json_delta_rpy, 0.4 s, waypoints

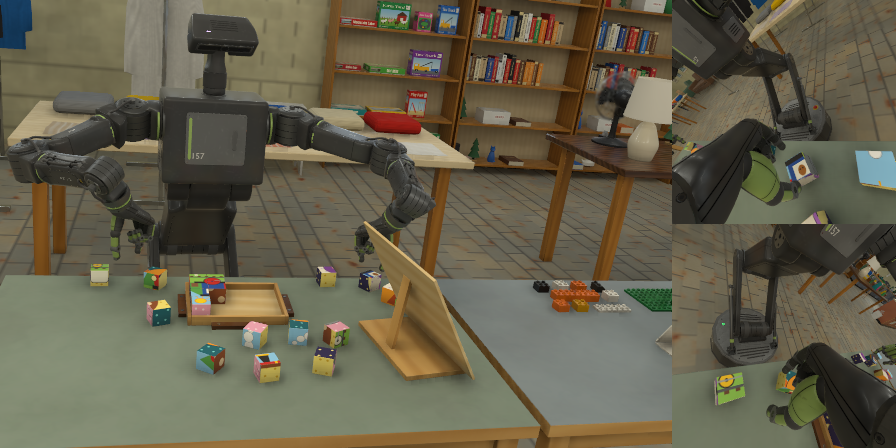R 414 -241 91, 5 -6 -100, -70 71 -8, 34, tips 15 13 125, 15 81 126, 7 43 74, -10 40 66, -21 39 60. L 462 351 73, 0 0 -100, 87 49 0, 33, tips 15 -13 125, 15 -80 126, 7 -43 74, -10 -40 66, -22 -39 59. Base. Camera 2012 -311 742, -89 32 -33, 30 95 11

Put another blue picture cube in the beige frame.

{"right": {"position": {"x": -21.9, "y": -43.4, "z": -8.0}, "rotation": {"roll": 1.8, "pitch": 2.4, "yaw": 30.2}, "thumb": {"thumb_x": 0.2, "thumb_y": -0.8, "thumb_z": 0.0}, "index": {"index_x": 0.0, "index_y": -0.1, "index_z": 0.0}, "middle": {"middle_x": 0.0, "middle_y": 0.0, "middle_z": 0.1}, "little": {"little_x": 0.2, "little_y": 0.0, "little_z": 0.2}}, "left": {"position": {"x": 0.0, "y": 0.1, "z": 0.0}, "thumb": {"thumb_x": 0.1, "thumb_y": 0.4, "thumb_z": 0.0}, "index": {"index_x": 0.0, "index_y": -0.5, "index_z": 0.0}, "middle": {"middle_x": 0.0, "middle_y": -0.1, "middle_z": -0.3}, "ring": {"ring_x": 0.0, "ring_y": -0.5, "ring_z": -0.3}, "little": {"little_x": 0.2, "little_y": 0.0, "little_z": -0.6}}, "base": {"forward": -0.1, "left": 0.0, "turn_left": 0.0}}
